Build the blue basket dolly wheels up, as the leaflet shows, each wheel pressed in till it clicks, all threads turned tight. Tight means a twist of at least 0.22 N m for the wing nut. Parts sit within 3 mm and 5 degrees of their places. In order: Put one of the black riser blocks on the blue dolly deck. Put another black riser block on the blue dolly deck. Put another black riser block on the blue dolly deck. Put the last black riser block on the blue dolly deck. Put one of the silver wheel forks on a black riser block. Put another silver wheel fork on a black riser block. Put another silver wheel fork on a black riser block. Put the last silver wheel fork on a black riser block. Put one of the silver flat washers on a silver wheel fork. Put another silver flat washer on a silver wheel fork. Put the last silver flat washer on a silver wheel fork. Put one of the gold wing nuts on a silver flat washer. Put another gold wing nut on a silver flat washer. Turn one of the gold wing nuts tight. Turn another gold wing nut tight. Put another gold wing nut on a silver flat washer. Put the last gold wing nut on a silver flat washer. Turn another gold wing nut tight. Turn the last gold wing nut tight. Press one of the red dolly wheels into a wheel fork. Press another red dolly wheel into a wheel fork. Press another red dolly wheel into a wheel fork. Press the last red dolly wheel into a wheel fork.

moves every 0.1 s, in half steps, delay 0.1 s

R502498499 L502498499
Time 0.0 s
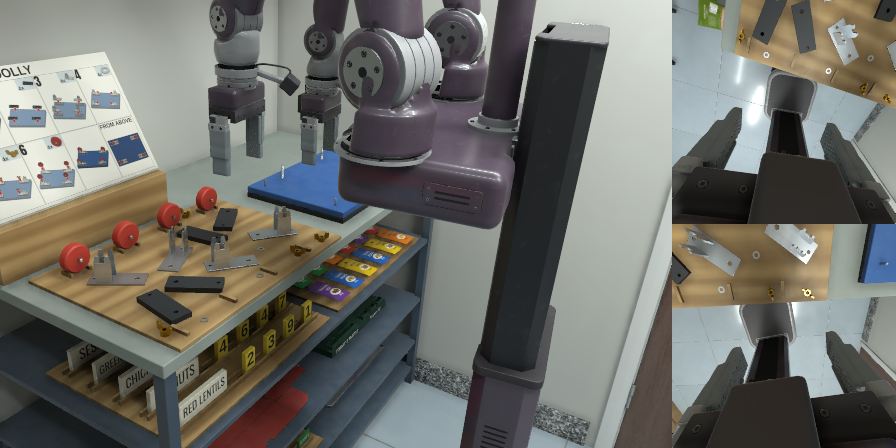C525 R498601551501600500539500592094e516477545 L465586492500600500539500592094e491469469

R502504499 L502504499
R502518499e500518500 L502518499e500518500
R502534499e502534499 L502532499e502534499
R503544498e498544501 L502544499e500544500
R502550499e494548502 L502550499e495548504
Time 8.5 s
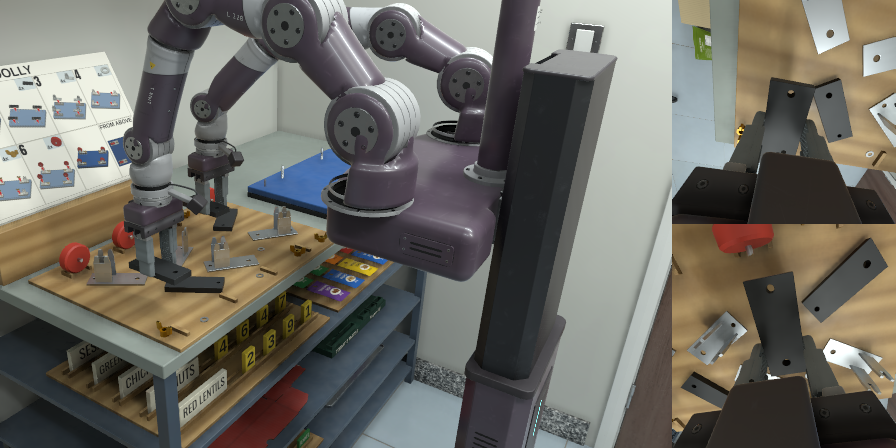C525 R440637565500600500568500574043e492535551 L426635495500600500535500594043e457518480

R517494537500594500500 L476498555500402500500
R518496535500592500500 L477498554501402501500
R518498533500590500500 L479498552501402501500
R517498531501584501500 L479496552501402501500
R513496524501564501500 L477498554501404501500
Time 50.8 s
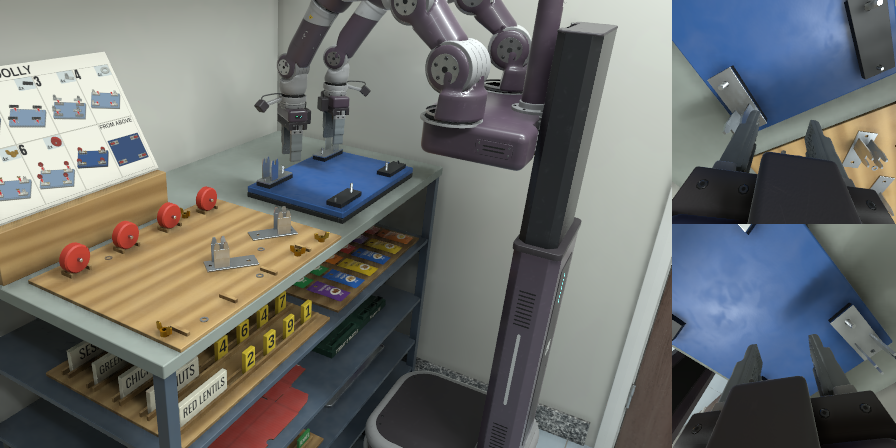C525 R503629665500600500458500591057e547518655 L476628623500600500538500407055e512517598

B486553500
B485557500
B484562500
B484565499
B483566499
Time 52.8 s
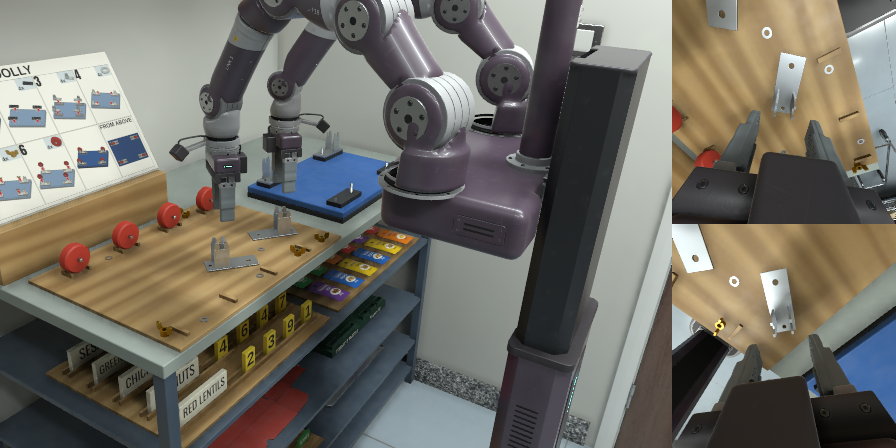C525 R478629577500600500459500591057e521518564 L450628535500600500538500407055e485517507

hold
hold
hold
hold
R501514499 L501514499
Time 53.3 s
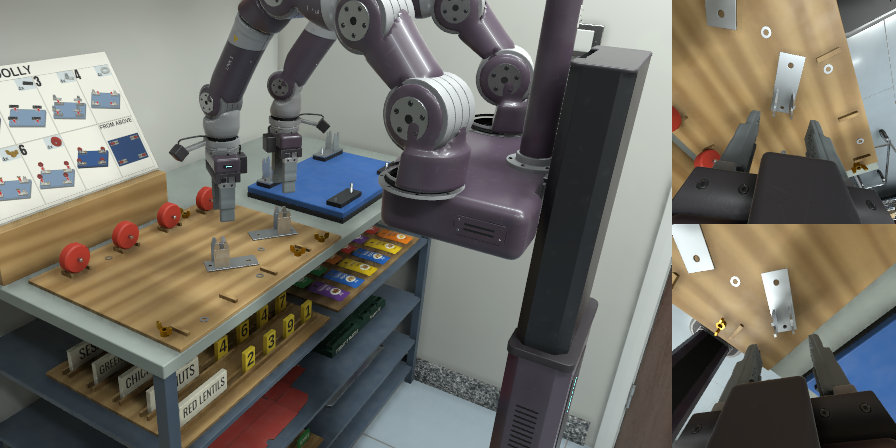C525 R477629577500600500459500591057e521518564 L450628535500600500538500407055e485517507

R499534496 L499534496
R496556493 L496554493
R494568494 L494568494500502500500
R497570497 L499570496
R500562497 L501562499
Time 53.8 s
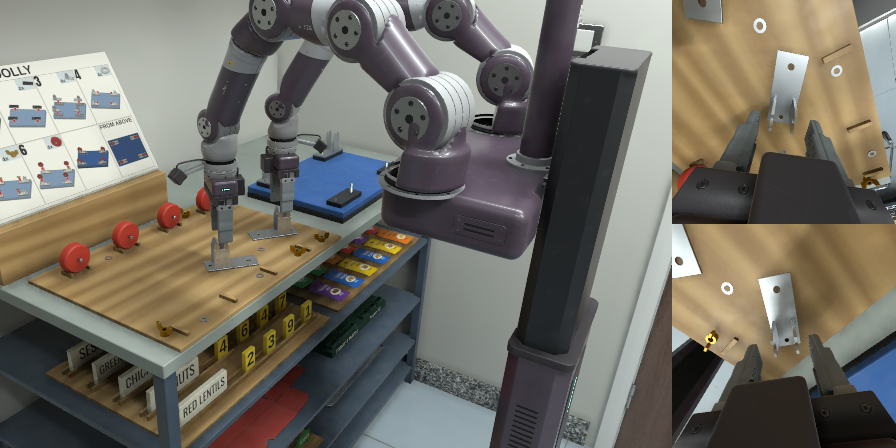C525 R476645576501600500459500591057e516531565 L449644533500600500537499407055e481529509

R503542497 L503544500
R504526499 L504526499
R503512500 L504510499
hold
hold
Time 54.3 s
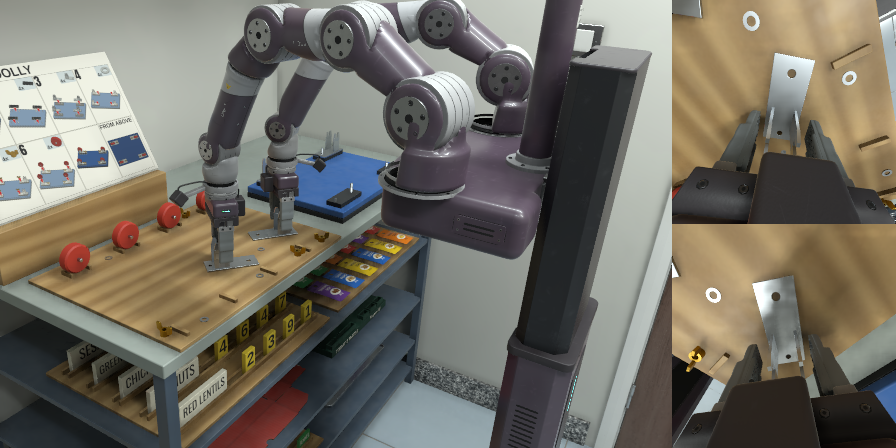C525 R476652576500600500459500591057e515536565 L449651533500600500537500407055e479535510

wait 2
R501498499500500500472 L503498500500500500474
hold
L501498499
hold
R503494500 L501496499
R503480500 L501482499
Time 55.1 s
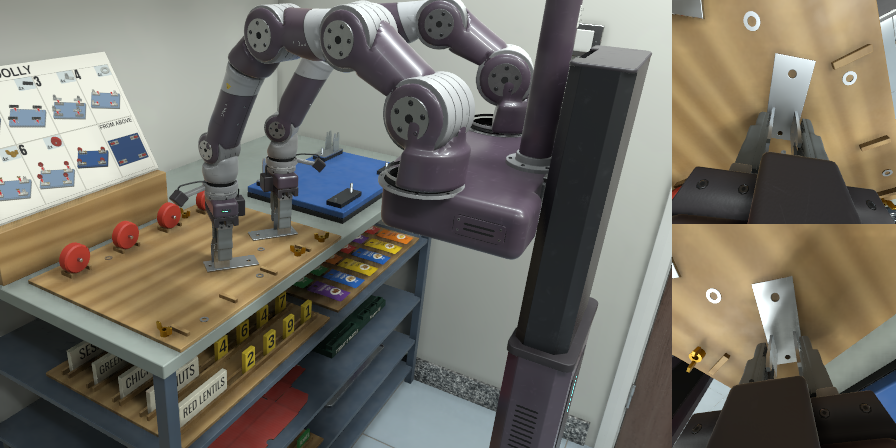C525 R476652575501600500459500591036e515536565 L449651533500600500537500407036e479535510

R501458499500500503490 L503460500501500501490
R504430499499498501500 L504432499500498500500
R513410504500490500500 L508412494500492500500
R538424524501464499500 L523420477500462500500
R566452544501434499500 L541444459500428500500
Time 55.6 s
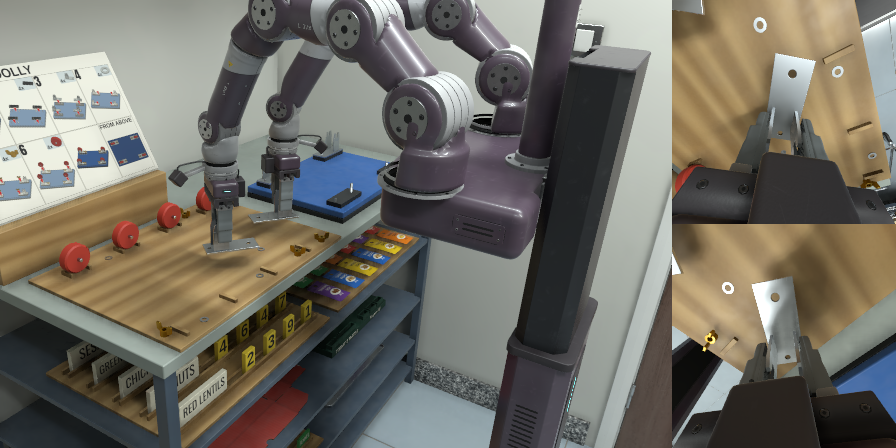C525 R478636577499600500452499588036e521521566 L450635533499600500543501410036e484520506

R582478554501418499500 L551472449499410499500
R583492555501414499500 L552490448500408497500
R565498543501432499500 L541498459500428497500
R544498527501454499500 L526498472499452499500
R521498513501476499500 L513498484500476500500
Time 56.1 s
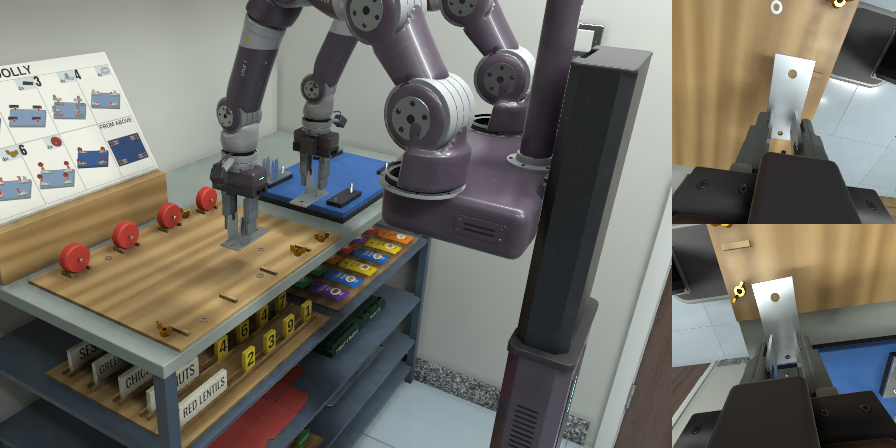C525 R497632589500600500408500538036e530514574 L462630521500600500593500462036e488511501

R508498503 L506498494500494500500
hold
hold
hold
B500495500
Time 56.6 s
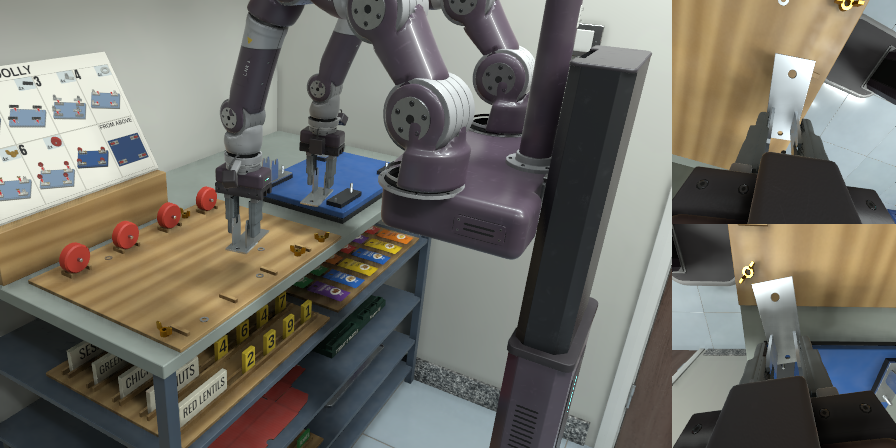C525 R498632590500600500405500532036e530514574 L463631519500600500595500468036e488511500

B500487500
R504498501499500501500 B501477500
R506498506 B501468500
B501460500
B502453500
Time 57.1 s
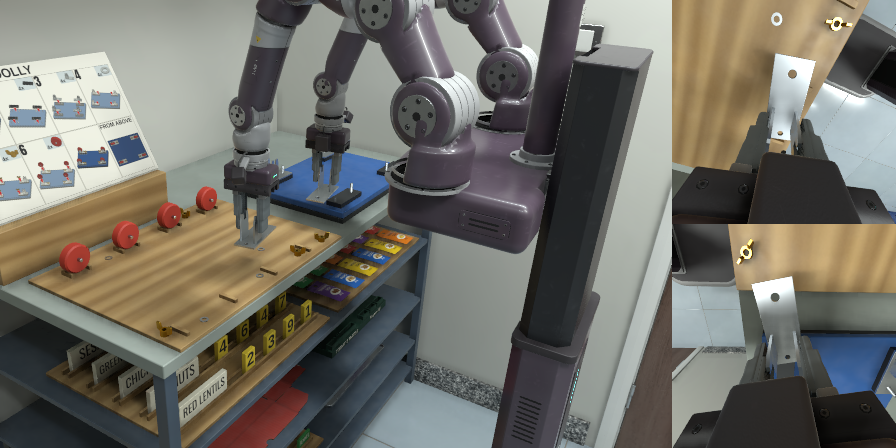C525 R505632602500600500405500532036e537514587 L469631532500600500595500468036e495511513

B502446500
B502441500
B502438500
B503434500
B502433500
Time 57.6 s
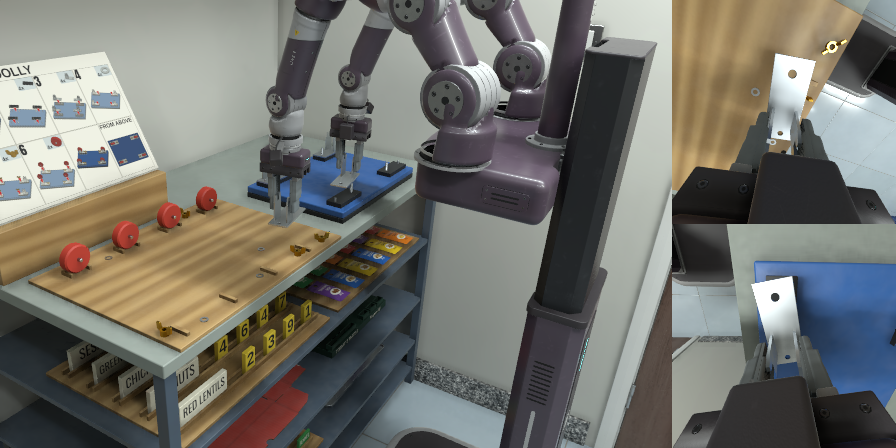C525 R519632628500600500405500532036e553514616 L483631557500600500595500468036e511511542

B502433500
B502434500
B502436501
B502440501
B502445500
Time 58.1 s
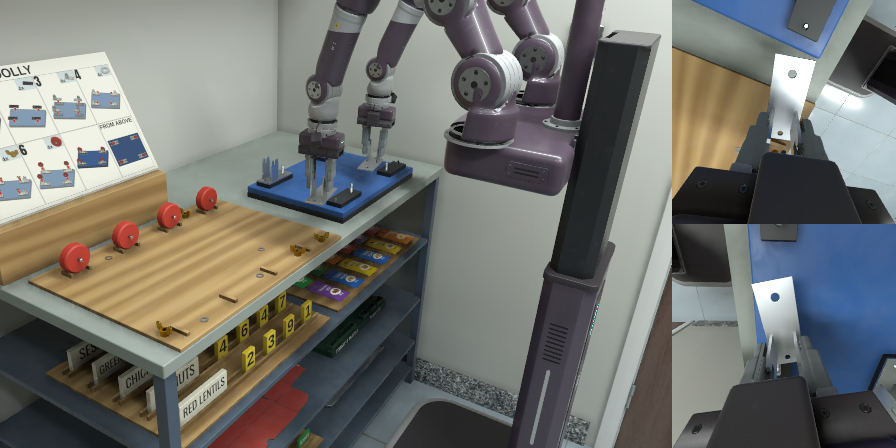C525 R538632663500600500405500532036e570514647 L503630593500600500595500468036e528511573

B502451500
B502458500
B501466500
B501474500
B500483500
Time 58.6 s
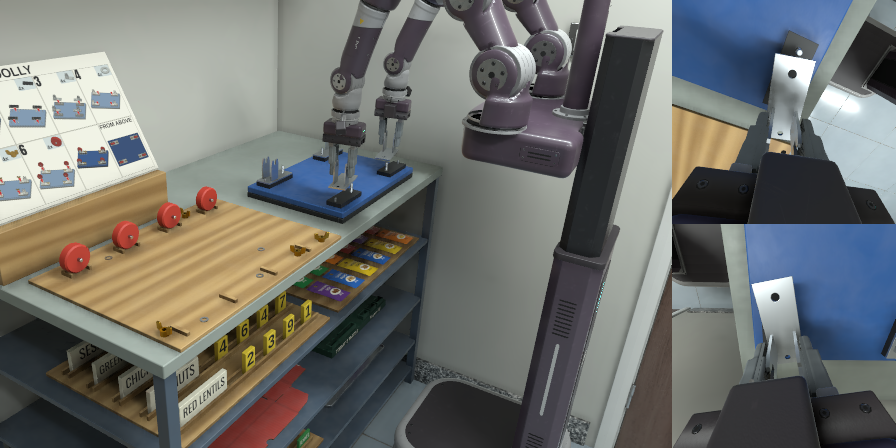C525 R549632683500600500405500532036e580514666 L513631612500600500595500468036e538511593

B500493500
hold
hold
hold
hold
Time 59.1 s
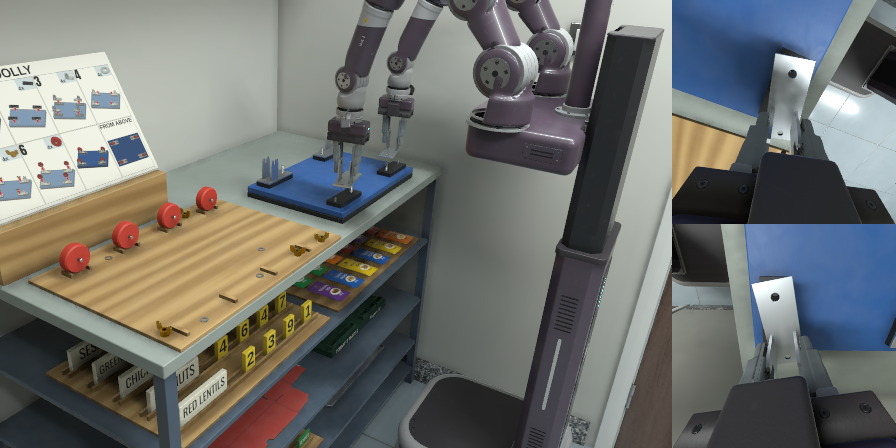C525 R549632683500600500405500532036e581514668 L513631613500600500595500468036e539511594

hold
R504508501 L504508501
R504518499 L503520497
R501520496 L501520496500502500500
R500516497 L501516499
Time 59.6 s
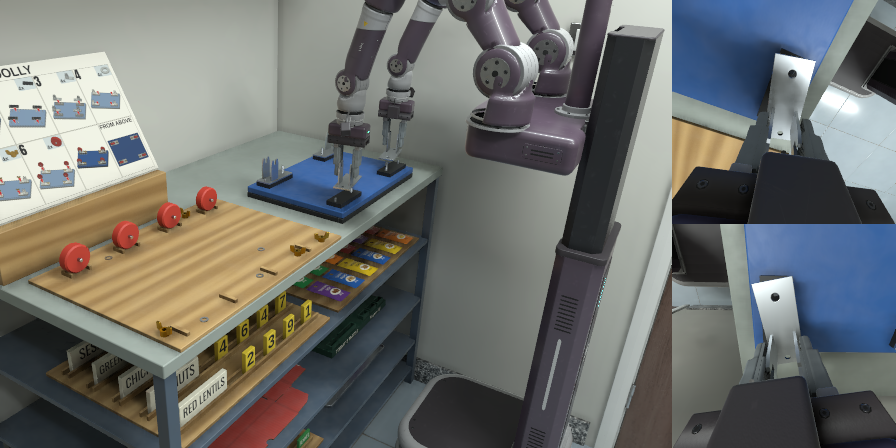C525 R550636684500600500405500532036e580517669 L514634613500600500595500468036e538514595

R506512497500508500500 L499510501500510500500
R513506496500520500500 L494506503500520500500
R516502493500526500500 L490502504501526501500
R514498492500528500500 L490500504501528501500
R509496494500518500500 L493498501500518500500
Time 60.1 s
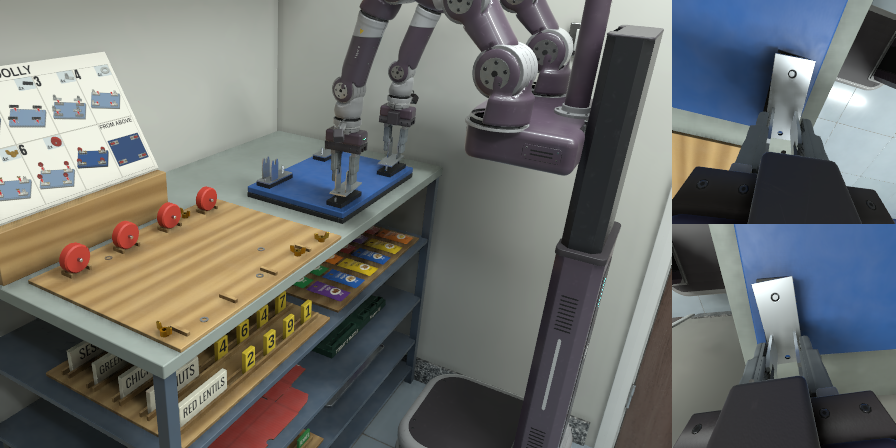C525 R552638683500600500413500549036e580518669 L511637614500600500587500450036e536517596

hold
R503498500
hold
hold
R503504497 L503504500
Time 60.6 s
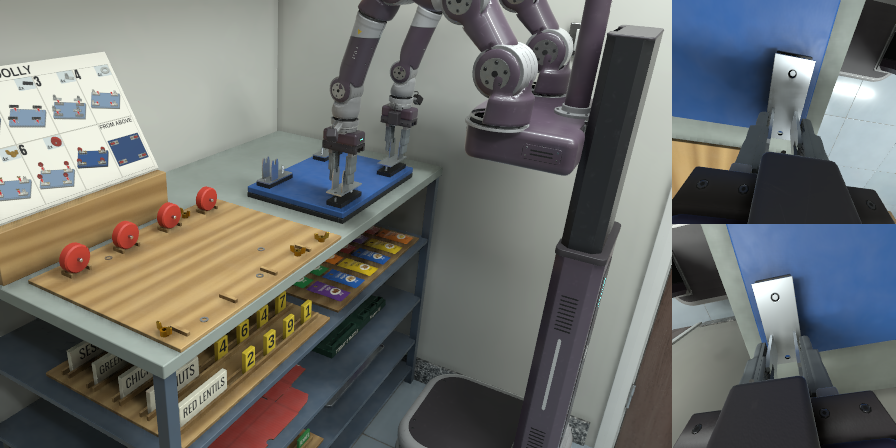C525 R552638683500600500414500551036e580518669 L511637614500600500586500448036e536517596

R501512499 L503512500
R501514499 L501514499
R501510499 L501510499
R501504499
hold
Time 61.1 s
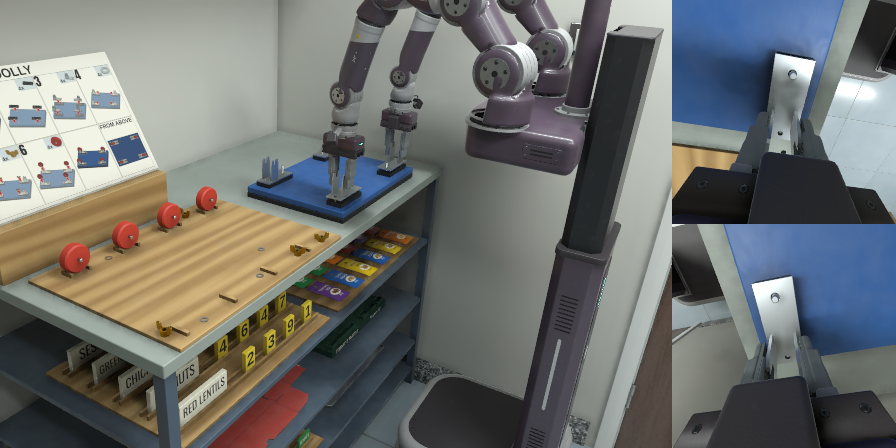C525 R552642683500600500414500550036e579520669 L511640614500600500586500449036e535520597

hold
hold
R501500499 L501502499
R501504499 L501506499
R501506499 L501506499
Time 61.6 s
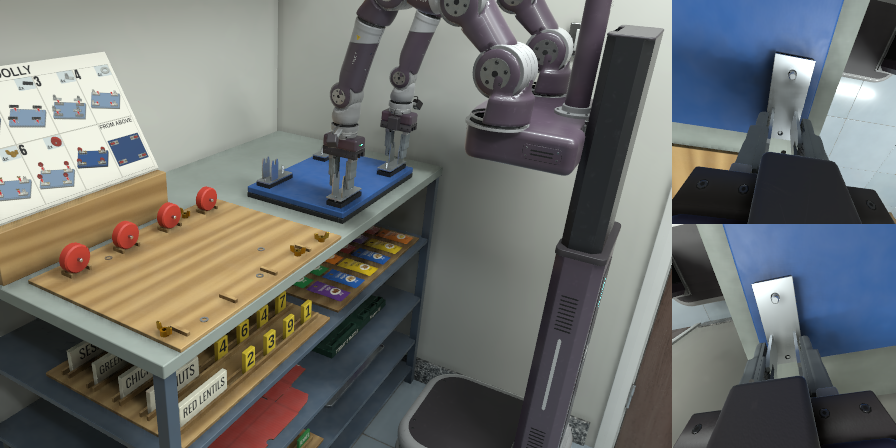C525 R552642683500600500414500550036e578521669 L511641614500600500586500449036e535520597

R501504499 L501502499
L501500499
hold
R503502500
hold
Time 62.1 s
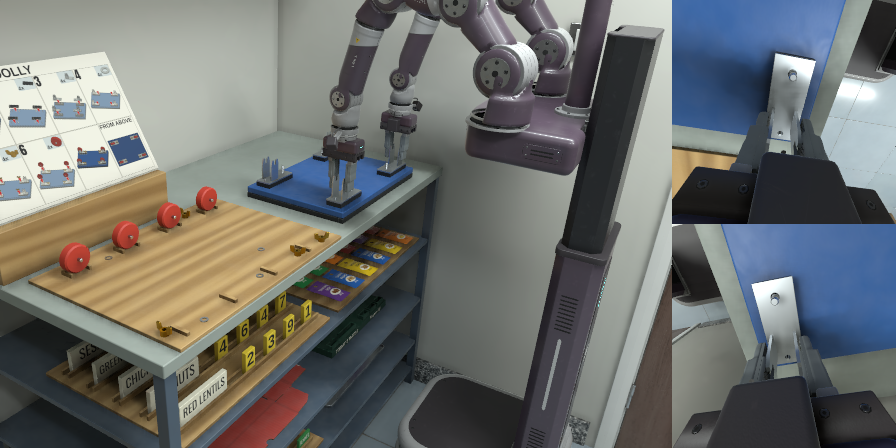C525 R552643683500600500414500550036e578522670 L511642614500600500586500449036e535521597

R503502500500500500515 L503500500500500500515
hold
hold
R501498499 L501498499
R501496499 L501496499
R501482499 L501482499
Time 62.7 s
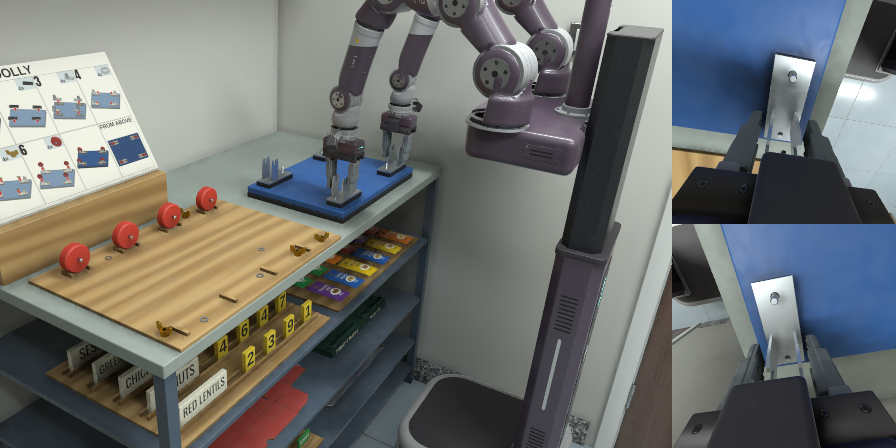C525 R552643683500600500414500550051e578522670 L511642614500600500586500449051e535521597

R500462497501500501497 L501466499500496500497
R493440484 L499446496500480500500
R482428470500500500495 L499436493500458500500
R463448446 L497450489500432500495
R448480425499500499495 L493474487500414500490
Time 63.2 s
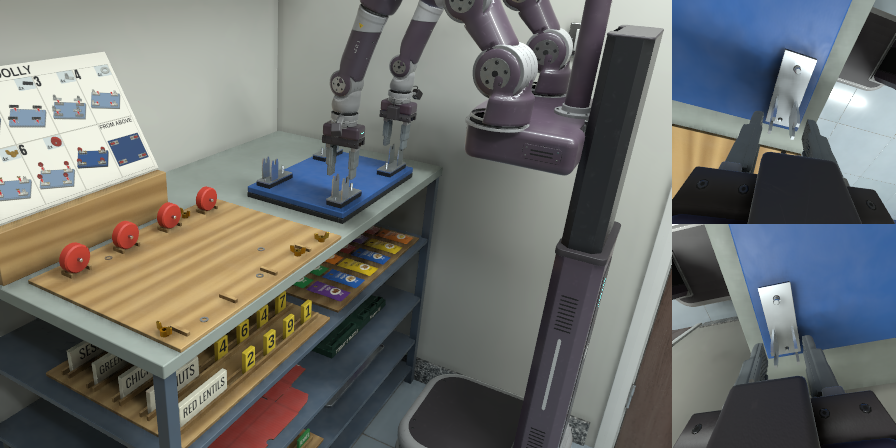C525 R548629676500600501414499551043e580512663 L511629613500600500598500478043e538511593

R438496418 L489490489500406500500
R437500416497500500494 L489496489500404500494
R438498418499500501500 L492498489500406500500
R445498422 L494498489500412500500
R459498439 L499498490500434500500
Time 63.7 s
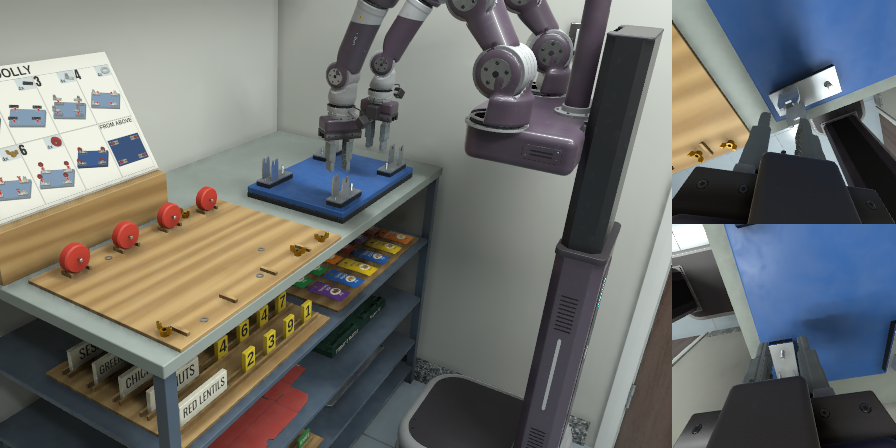C525 R532629656500600501414500551032e573516648 L508628610500600500583500555032e537510591

R473500459 L500498494500458500500
R487500479 L500498497500480500500
L500498500500494500500
hold
L504498501
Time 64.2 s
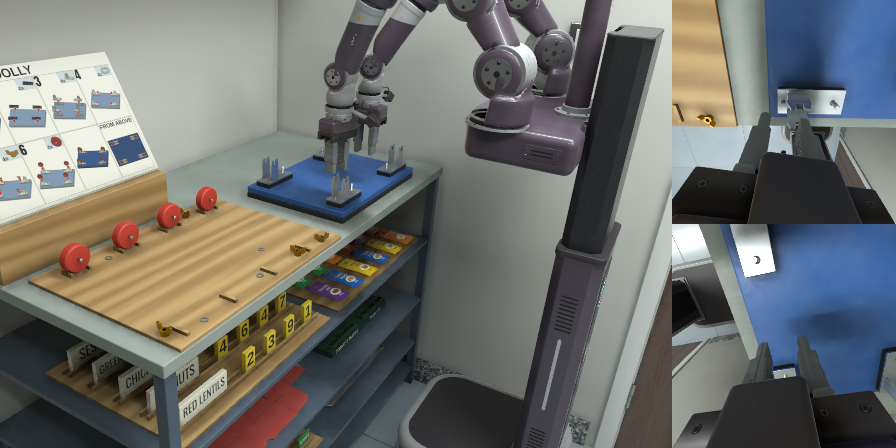C525 R527629649500600500414500550032e571517645 L507628609500600500565500576032e537510590

hold
B500504500
B499511500
B498518500
B497525500
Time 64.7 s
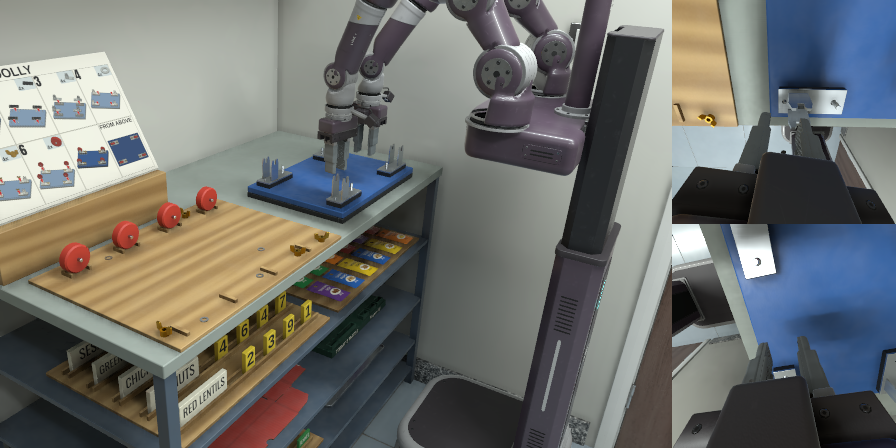C525 R526629647500600500414500550032e569517641 L506628607500600500565500576032e535510587

B496532500
B496539500
R500498497 B496545500
B495550500
B494554500
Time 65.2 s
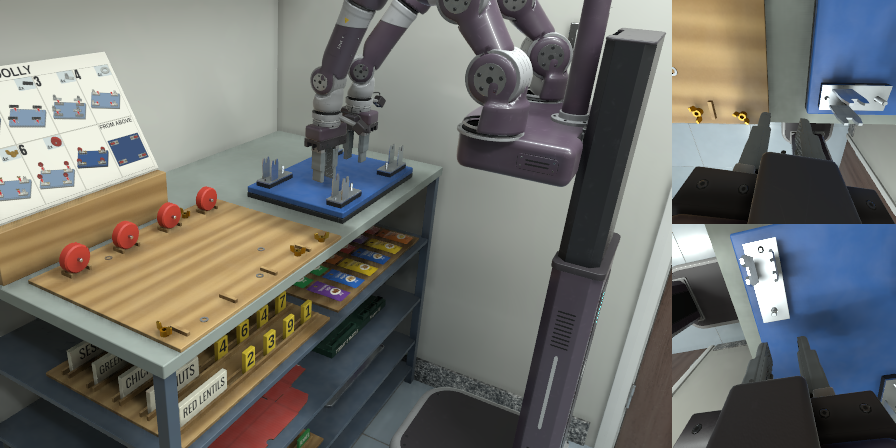C525 R516629625500600500414500550032e560517621 L496628585500600500565500576032e526510566

B494558500
B493562500
B493565500
B493567500
B493568500
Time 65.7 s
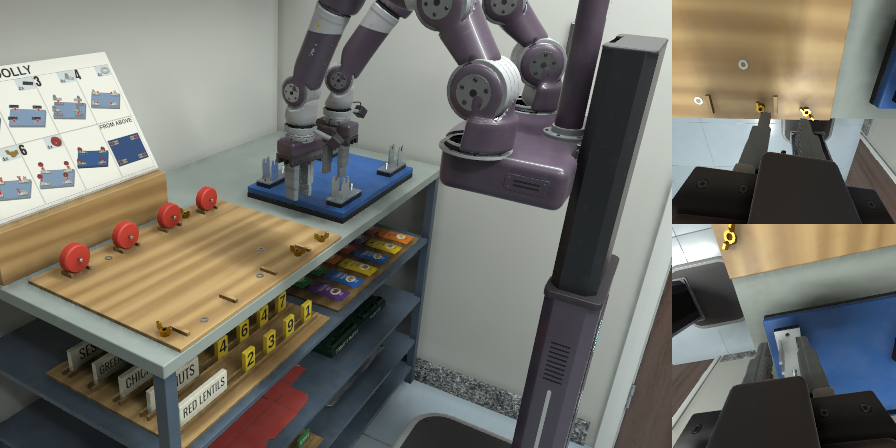C525 R502629592500600500414500550032e545517589 L482628553500600500565500576032e512510534

B493568500
B493567500
B493566500
B493565500
B493560500
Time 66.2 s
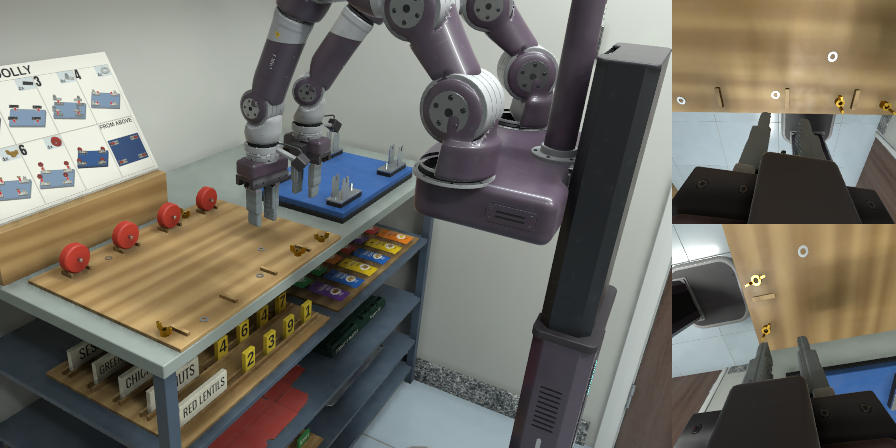C525 R486629558500600500414500551032e530517555 L466628518500600500565500576032e496510500

B494556500
B495552500
B495548500
B495542500
L503498500 B496535500
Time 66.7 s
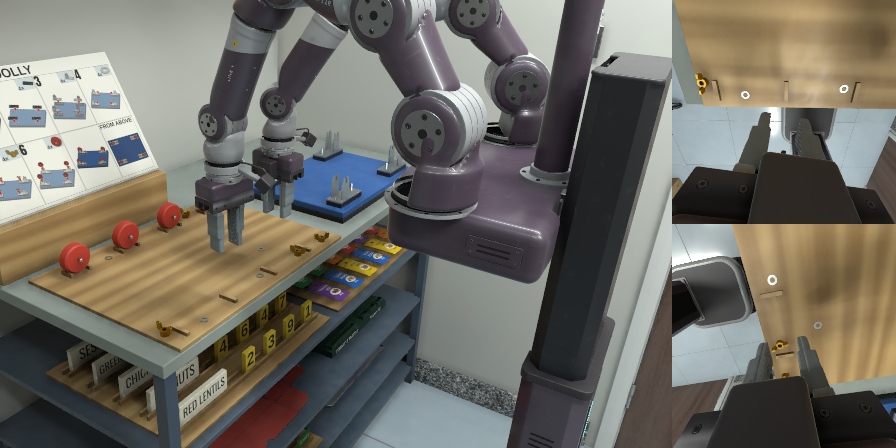C525 R475629534500600500414500551032e518517529 L455628495500600500565500576032e485510474

B497529500
B498522500
B499515500
B499507500
hold
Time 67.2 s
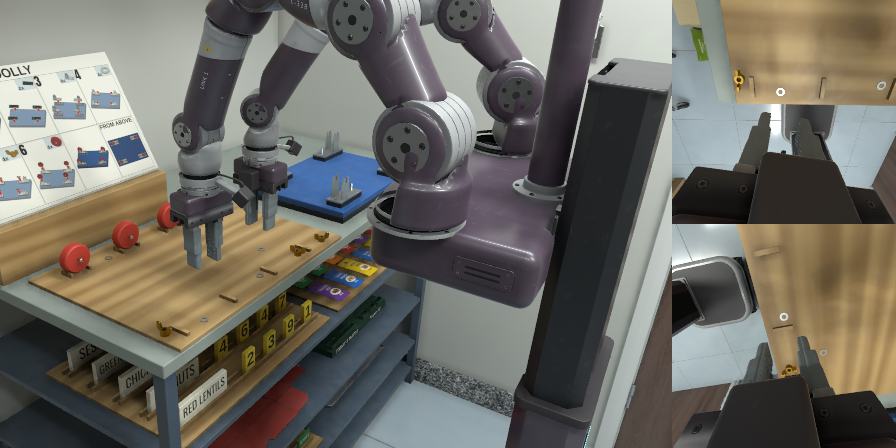C525 R470629522500600500414500551032e514517519 L450628483500600500565500576032e480510464

hold
hold
hold
hold
hold
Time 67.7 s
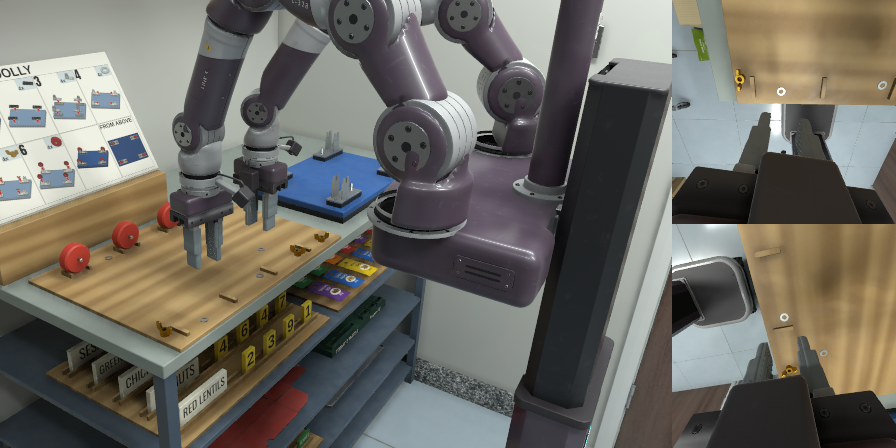C525 R470629523500600500414500550032e514517519 L450628483500600500565500576032e480510464

hold
hold
R503510500 L503510500
R501526499 L501526499
R500550497 L499550499
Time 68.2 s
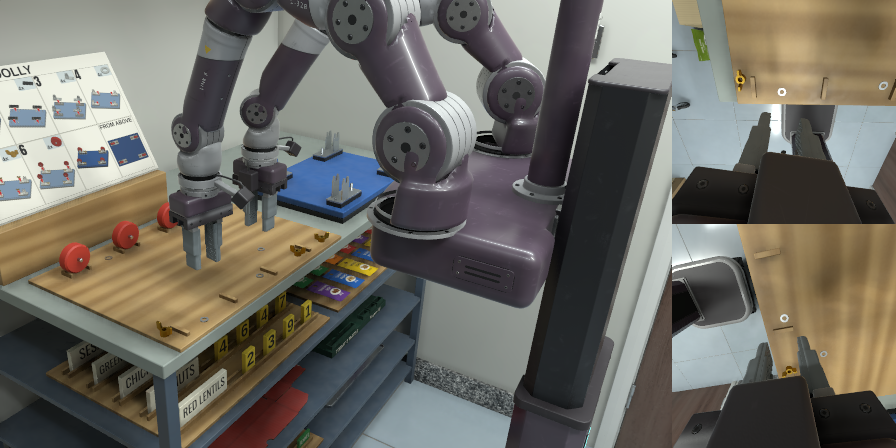C525 R470631523500600500414500551032e513519519 L450630483500600500565500576032e479513465

R499570499 L497570497
R499580499 L499578496
R499578499 L500578497
R501566499 L501568499
R504552499 L503552497
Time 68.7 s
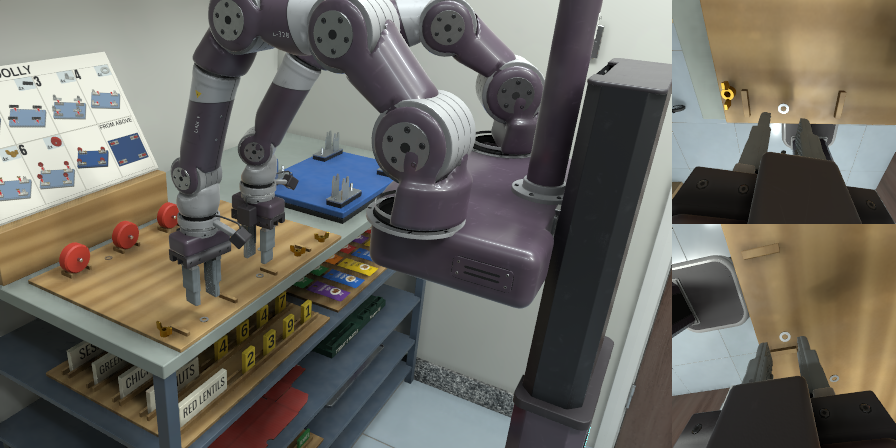C525 R469651522501600500414500551032e507536519 L449650482501600500565500576032e472530468

R503534500 L504534499
R501520499 L503518500
R501508499 L503508500
R503502500
hold
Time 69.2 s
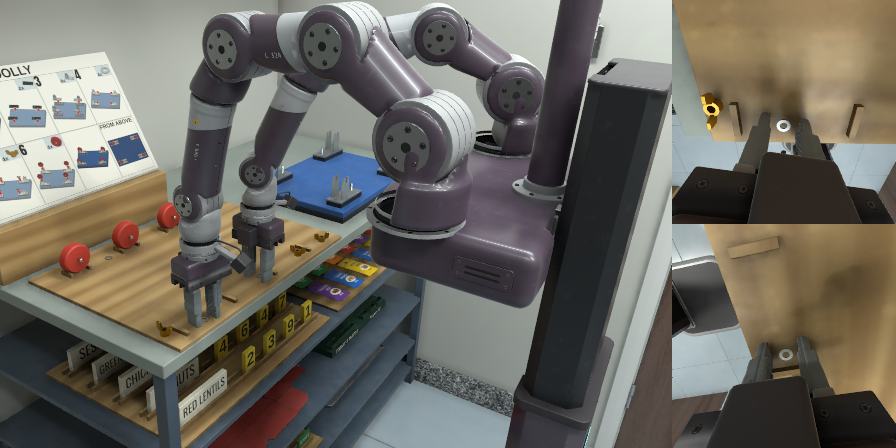C525 R469658522500600500414500551032e506541519 L449657482500600500565500576032e471535469

hold
hold
L501500501
L501502501
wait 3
R503502500500500500477 L501502499500500500478
hold
hold
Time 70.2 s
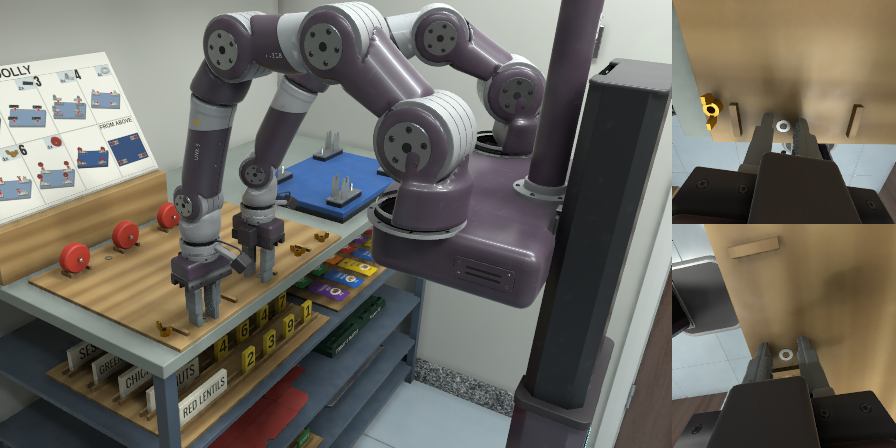C525 R470658522500600500414500550014e506541519 L449657482500600500565500576015e471535469

hold
hold
L501500501500500500490
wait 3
L503500500500500500510
L503500500500500500507
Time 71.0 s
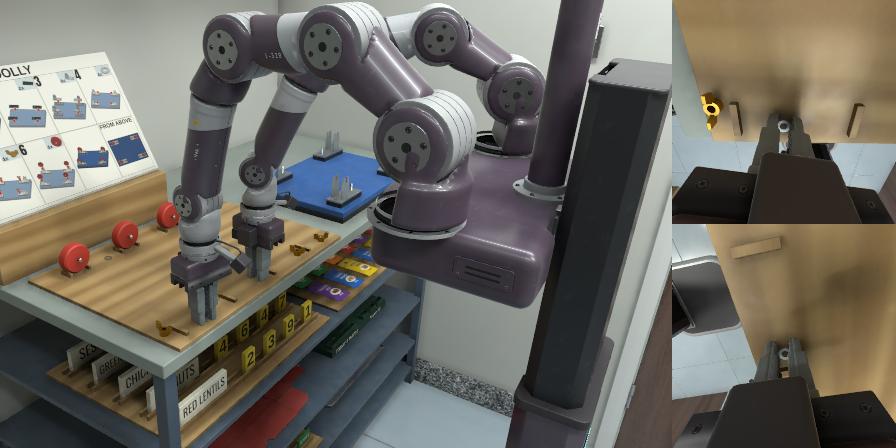C525 R469658522500600500414500551014e506541519 L449657482500600500565500576024e471535469

hold
hold
L503500500500492500500
L503498500500476500500
L503498500500466500500
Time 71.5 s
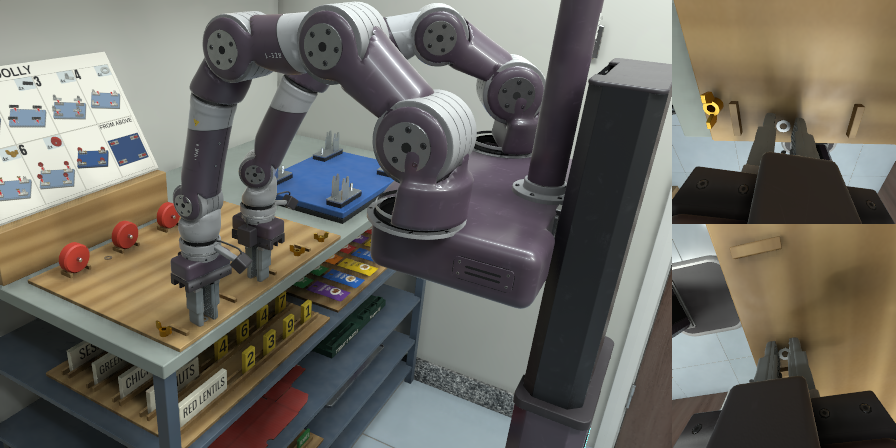C525 R469658522500600500414500551014e506541519 L449657482500600500561500579022e471535469

L503500500500464500500
L503500500500472500500
hold
hold
hold
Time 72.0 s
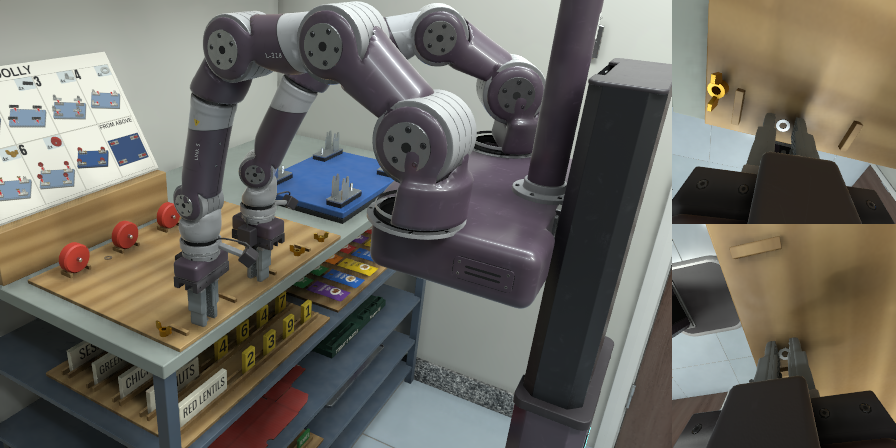C525 R469658522500600500414500551014e506541519 L449657482500600500541500591021e471535469

L501500499500500500487
hold
hold
hold
hold
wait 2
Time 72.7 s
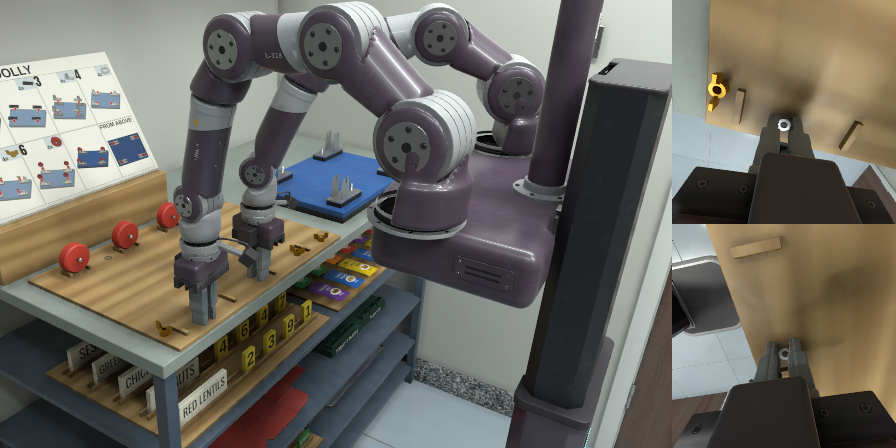C525 R469658522500600500414500551014e506541519 L449657482500600500541500591014e471535469

hold
R503500500 L501498501
R503494500 L501492501
R503480500 L501480501
R503460500 L503462500
R503434500 L504436499
R503410500 L503412500
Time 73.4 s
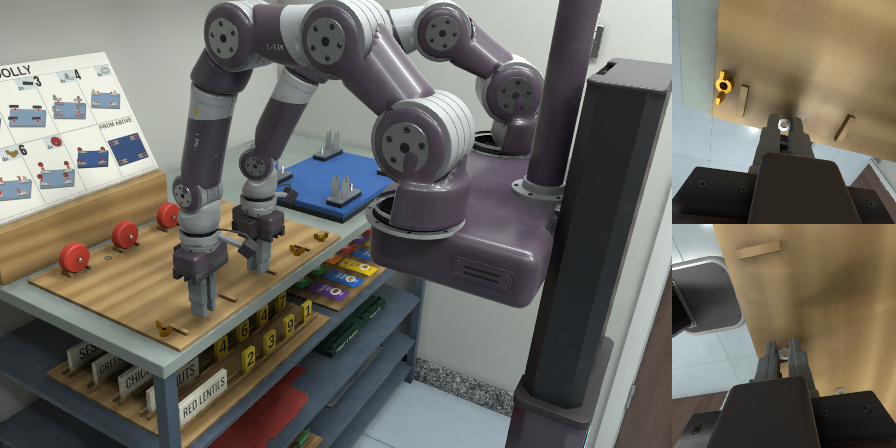C525 R469647522500600500414499550014e508533519 L449646482500600500541500591014e473527468

R503400506500502500500 L501404504500496500500
R501406516499506499500 L497406511499488499500
R491432548499516499500 L484430541499464499500
R481464581500526497500 L470462572499440499500
R477486599501532499500 L460484590500426500500
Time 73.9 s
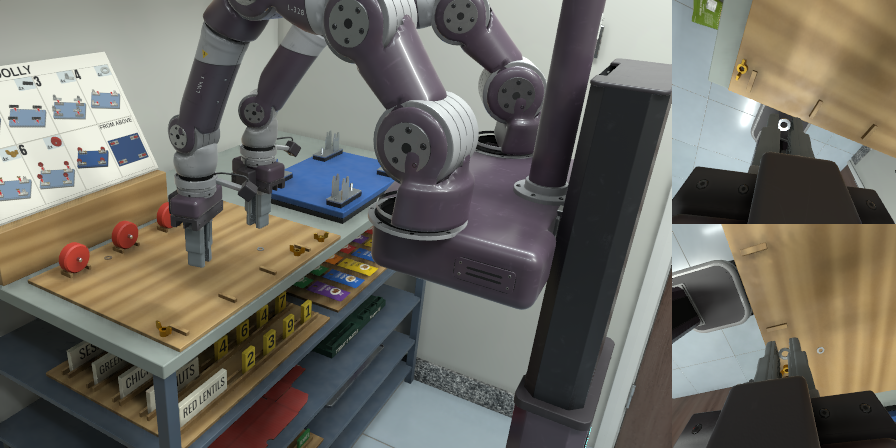C525 R467629535500600500422500563014e513520525 L445628493500600499508501600014e479514469

R477498602500534500500 L459496595501422501500
R478498598501534501500 L463498590501422501500
R481496592501530501500 L464498583501426501500
R487498569501522501500 L474498562503444503500
R490498544501516501500 L484498541503464503500
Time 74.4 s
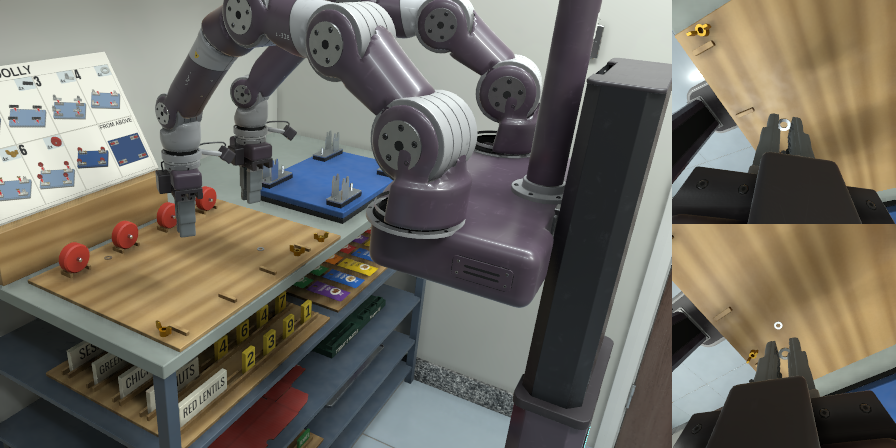C525 R461629557500600499440501580014e512527539 L436628514500600499450501587014e476526479

R496498521 L493498518501482501500
hold
hold
hold
hold
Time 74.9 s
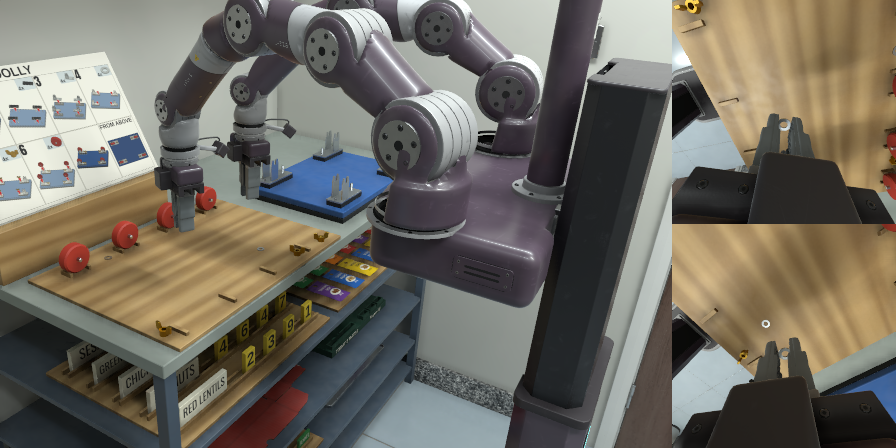C525 R460629560500600500443500582014e512528540 L434628516500600500444500583014e476528480

R501498499
hold
R500498497 L501498499
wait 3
B500498500
B502493500
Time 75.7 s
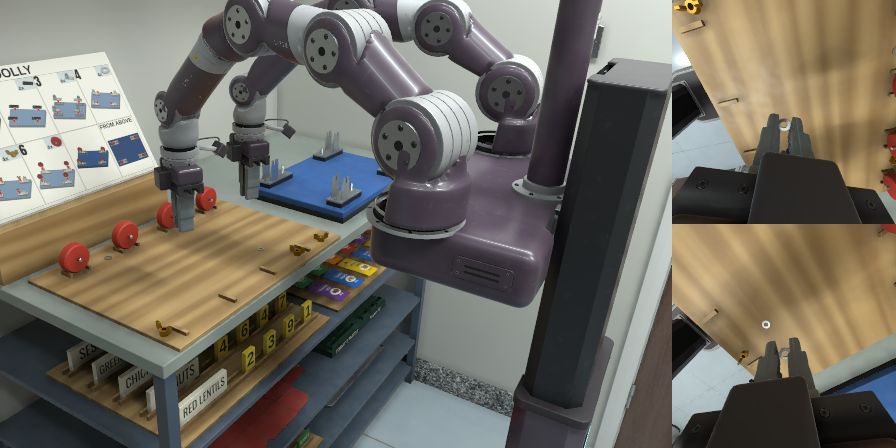C525 R460629560500600500443500582014e512528540 L434628516500600500444500583014e476528481

B504486500
B506479500
B508472500
B510465500
B511459500
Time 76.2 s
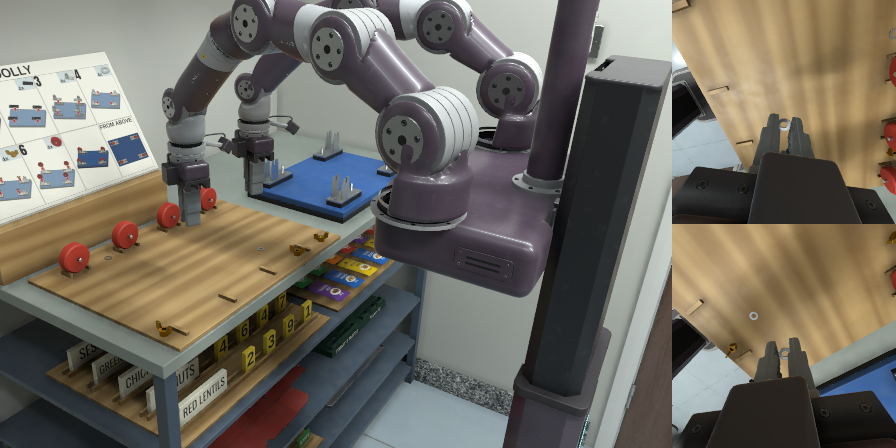C525 R463629570500600500443500582014e515528553 L437628527500600500444500583014e480528494

B512454500
B514448500
B516444500
B517441500
B518437500
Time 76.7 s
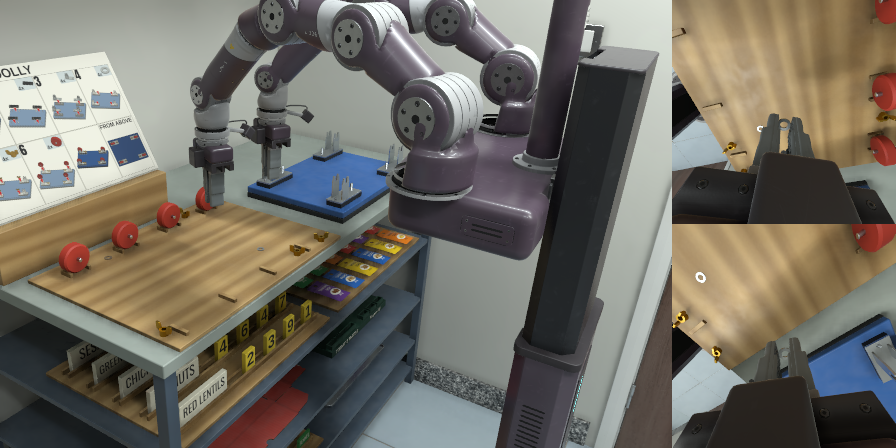C525 R470629598500600500443500582014e523528583 L445628555500600500444500583014e487528523

B518434500
B518433500
B518433500
B519433500
B519433500
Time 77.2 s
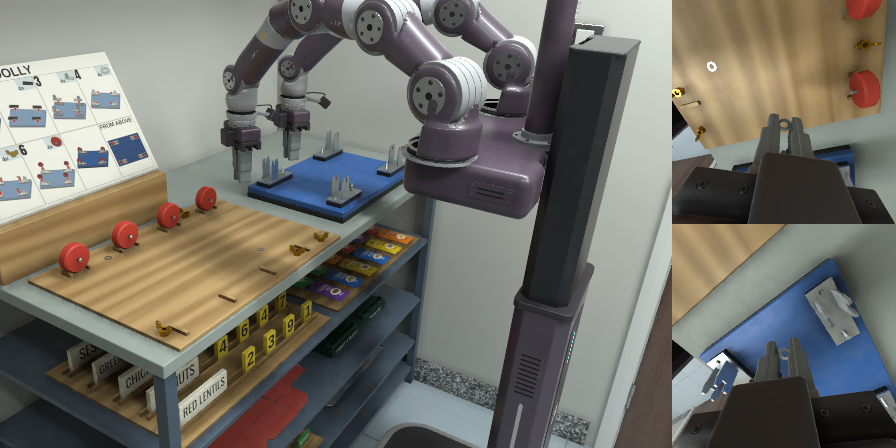C525 R481629635500600500443500582014e533528620 L455628592500600500444500583014e497528560

B518435500
B517438500
B516440500
B515444500
B514449500
